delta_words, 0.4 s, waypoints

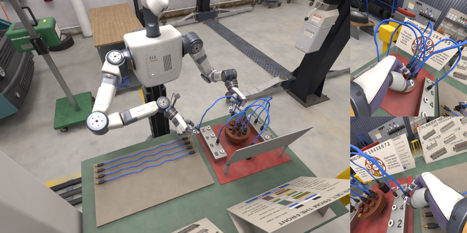R 84 756 609, 84 54 3, 4 0 -100, 3, tips 15 34 124, 16 60 126, 6 45 63, -11 43 56, -22 42 51. L 285 730 706, -43 54 -72, -86 -1 51, 3, tips 16 -34 125, 16 -59 126, 7 -45 63, -10 -43 56, -22 -42 51. Base. Camera 902, -3 73 68, 100 4 0

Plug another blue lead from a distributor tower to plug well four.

R right 77 down 16 away 25 cw 2 close 3t502515495i503484494m500500499r500500500l501500500 L right 64 down 6 near 37 tipaway 1 ccw 9 tipright 1 close 3t501480492i503519492m500500500r500500500l500500500 B500500500
